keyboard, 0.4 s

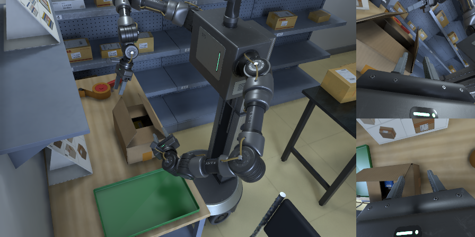R -245 901 1151, -28 89 -36, -50 18 85, 60. L -23 938 893, -31 12 94, 77 -54 33, 40. Base. Camera 1123, 4 68 73, 100 -6 0

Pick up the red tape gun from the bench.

R> a20 f32 w94 k4 q2 j5 L> a21 r18 s18 i2 q2 j18 z47
